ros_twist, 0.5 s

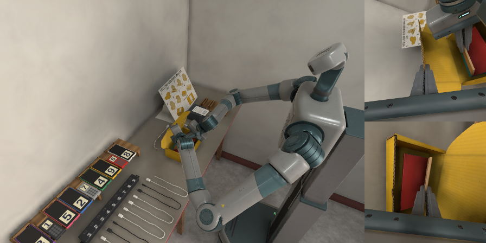R 652 -10 94, 61 -3 -79, 79 -5 61, 5. L 692 64 236, 61 -71 -37, -50 3 -87, 2. Base. Camera 253 928 1096, 31 -70 -64, -91 -42 2

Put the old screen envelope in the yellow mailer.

right_twist: {linear: {x: 0.001, y: -0.003, z: -0.002}, angular: {x: 0.00, y: 0.00, z: -0.02}}
right_gripper: {position: 0.045}
left_twist: {linear: {x: 0.000, y: 0.000, z: 0.000}, angular: {x: -0.01, y: 0.01, z: 0.00}}
left_gripper: {position: 0.042}
cmd_vel: {linear: {x: 0.000, y: 0.000}, angular: {z: 0.000}}
